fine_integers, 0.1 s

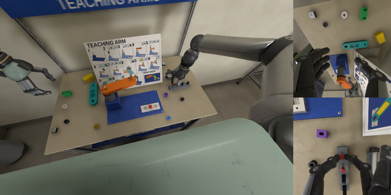R 539 -312 882, -1 21 -98, 100 2 -1, 6, tips 0 -13 144, 23 97 134, 0 11 146, -23 96 134. L 534 397 1073, -5 -27 -96, 98 -22 1, 65, tips 0 42 145, 23 -41 146, 0 -40 147, -23 -40 147. Base. Camera 121 -15 1486, 49 -11 -86, -22 -98 0
53908,-31171,88151,-20921,-21249,-2132,592,0,-1294,14420,2303,9658,13425,0,1067,14580,-2303,9635,13448,53357,39674,107262,23000,18458,-3126,6502,0,4232,14498,2303,-4053,14624,0,-4040,14664,-2303,-4044,14675,0,0,0

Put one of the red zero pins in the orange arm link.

53916,-31140,89475,-20919,-21250,-2139,0,0,165,13769,2303,9001,13931,0,-1196,13469,-2303,8925,13956,53339,39687,107269,22989,18485,-3126,6530,0,4216,14492,2303,-4147,14623,0,-4039,14662,-2303,-4135,14674,13,-5,4
